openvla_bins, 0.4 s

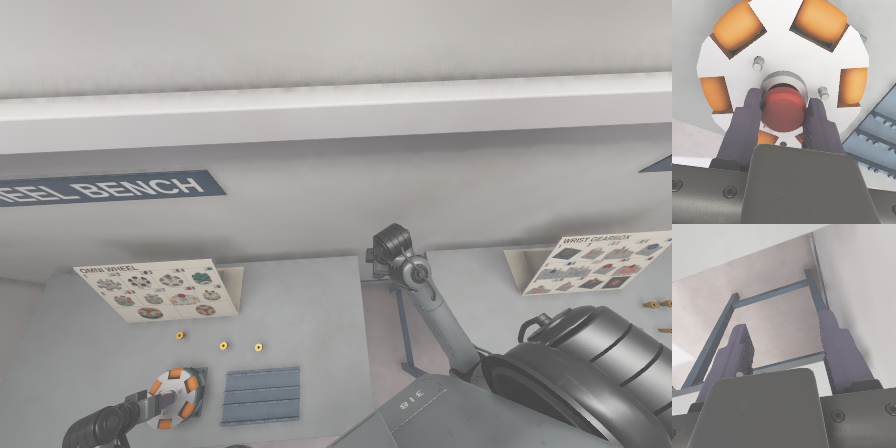R 129 129 701, 0 42 91, 7 -90 42, 56. L -524 536 674, 0 42 91, 95 -29 14, 36. Base. Camera 1807, 0 -42 -91

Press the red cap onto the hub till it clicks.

128 128 128 128 128 128 153 128 130 133 128 128 128 64 128 128 128
